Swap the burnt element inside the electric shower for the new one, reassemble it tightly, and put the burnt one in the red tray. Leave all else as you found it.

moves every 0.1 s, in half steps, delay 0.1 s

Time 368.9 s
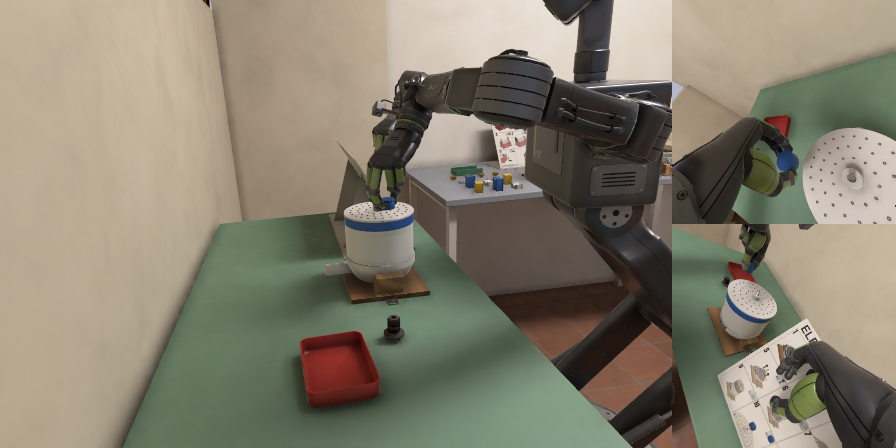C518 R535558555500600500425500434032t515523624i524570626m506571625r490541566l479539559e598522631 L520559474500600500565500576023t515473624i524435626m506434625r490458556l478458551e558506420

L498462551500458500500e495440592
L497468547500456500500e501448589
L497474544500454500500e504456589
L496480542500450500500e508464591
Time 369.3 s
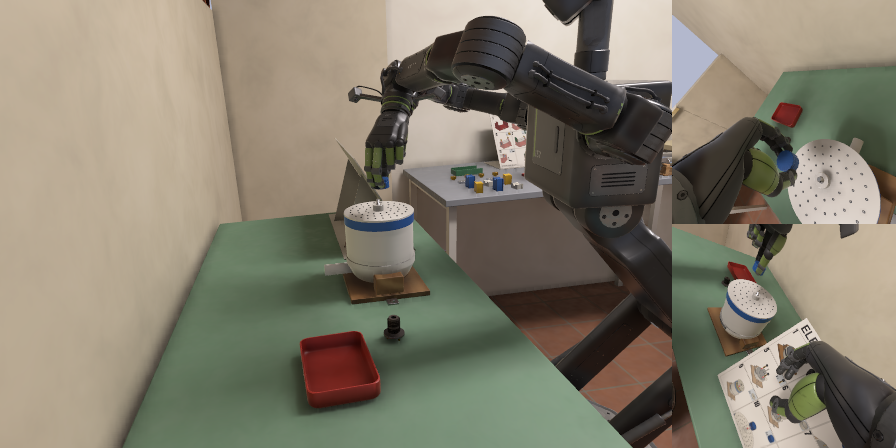C518 R535557555500600500425500434032t515523624i524570626m506571625r490541566l479539559e598522631 L519552485500600500535500593023t515473624i524435626m506435625r490458556l478458551e558494440

L497492538501450501500e508476585
L498506530501456501500e506490571
L499518520500466500500e498506551
L500524508501476499500t504478493i498513496r500499500
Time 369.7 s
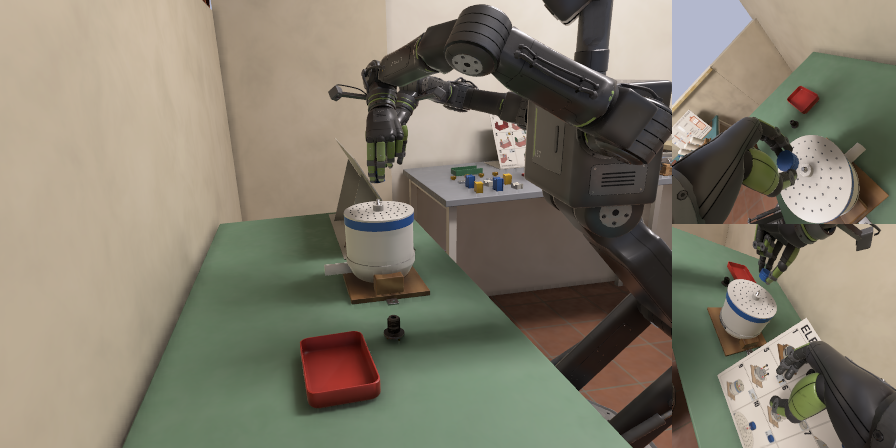C518 R535557555500600500425500434032t515523624i524570626m506571625r490541566l479539559e598522631 L518553493500600499503501600023t515473624i524435626m506435625r490458556l478458551e559491455

L500522500503484500500
L502518496
L503514497
L504510499
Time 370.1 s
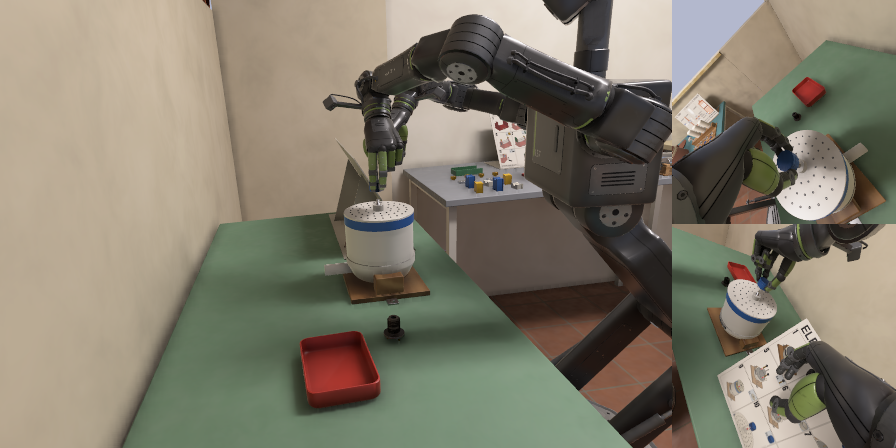C518 R535558555500600500425500434032t515523624i524570626m506571625r490541566l479539559e598522631 L518558493500600500495500600023t515473624i525435626m506435625r490457556l478458551e557494456

hold
L501500499
hold
hold
hold
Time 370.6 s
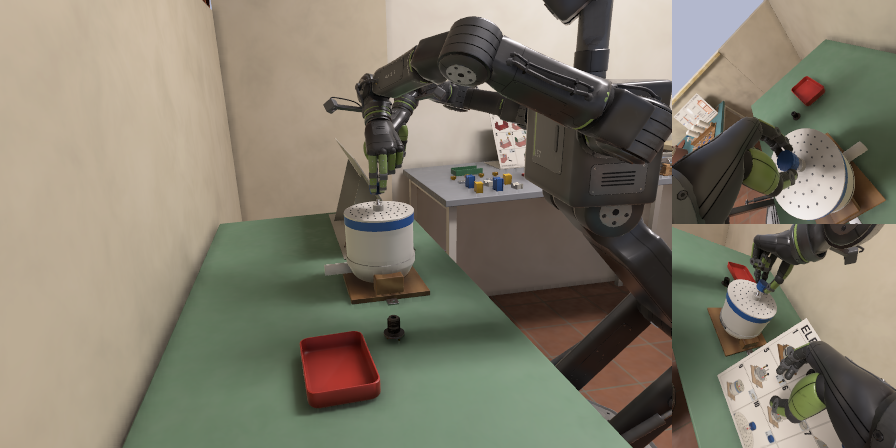C518 R535558555500600500425500434032t515523624i524570626m506571625r490541566l479539559e598522631 L518559493500600500496500600023t515473624i525435626m506435625r490457556l478458551e557495456

hold
L503498497
L503498494
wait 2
L503498497
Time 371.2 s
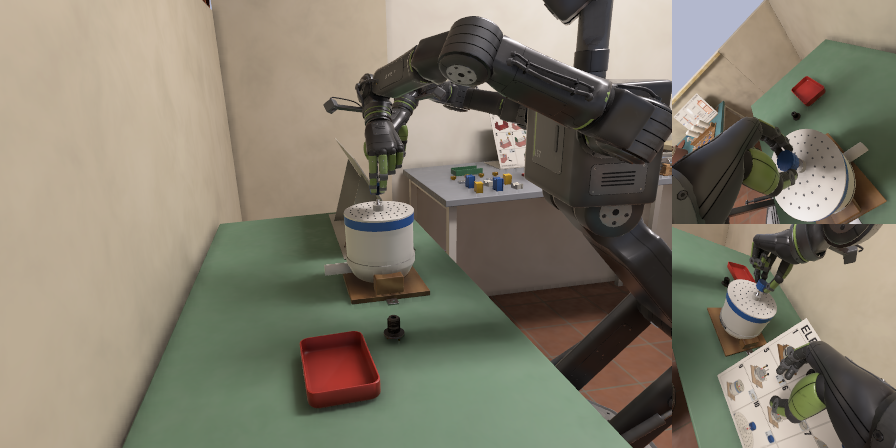C518 R535558555500600500425500434032t515523624i524570626m506571625r490541566l479539559e598522631 L518559493500600500496500600023t515473624i525435626m506435625r490457556l478458551e557494456

hold
L503500497
L504506496
L503514494
L503516494
L503514497500496500500i497514495
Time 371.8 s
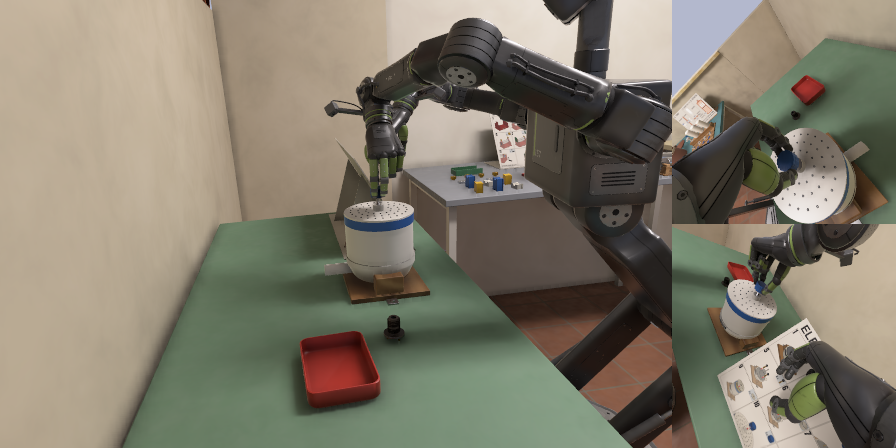C518 R535558555500600500425500434032t515523624i524570626m506571625r490541566l479539559e598522631 L518562492500600500496500600023t515473624i525435626m506435625r490457556l478458551e557496455

L501508499500484500500
L501506499500470500500
L503508497500456500500e498512524
L501508499500448500500e498514527
